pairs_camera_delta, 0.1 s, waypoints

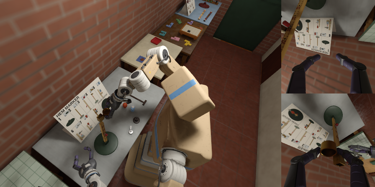R -188 101 793, -52 56 64, 18 81 -56, 37, tips 0 -26 145, 0 28 146. L -321 325 777, -58 -34 74, -70 67 -24, 42, tips 0 29 146, 0 -29 146. Base. Camera 1121, 11 -60 -79

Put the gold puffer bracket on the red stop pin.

R: position x=-3 y=+18 z=+17 rotation rx=-0.6 ry=+0.3 rz=+0.7 grip=-14 thumb thumb_x=+0 thumb_y=+24 thumb_z=-9 index index_x=+0 index_y=-38 index_z=-17 | L: position x=+0 y=-1 z=+0 rotation rx=+0.0 ry=+0.3 rz=-0.2 grip=+1 thumb thumb_x=+0 thumb_y=+0 thumb_z=+0 index index_x=+0 index_y=+0 index_z=+0 | base forward=+0 left=+0 turn_left=+0.0
